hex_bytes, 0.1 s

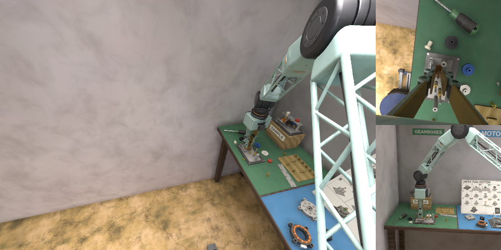R 402 721 680, 0 100 0, 97 0 25, 16. Camera 1598, 0 63 77, 100 0 0

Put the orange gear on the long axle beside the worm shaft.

8007FF800800800800D82
